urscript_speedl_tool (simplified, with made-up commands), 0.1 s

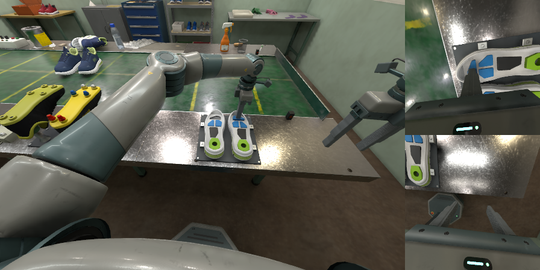R 440 337 249, 0 100 0, 99 0 -14, 88. L 191 484 546, 0 100 0, -7 0 -100, 0. Base. Head 8 49. Camera 543, 0 76 65, 100 0 0

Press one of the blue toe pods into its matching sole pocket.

right: speedl(in_tool([0.000, 0.000, 0.000, 0.00, 0.00, 0.00]), a=5)
right: rq_move(80)
left: speedl(in_tool([-0.005, 0.006, 0.043, 0.00, 0.00, 0.00]), a=5)
left: rq_move(254)
set_base([0.000, 0.000, 0.00])
set_head([0.00, 0.00])
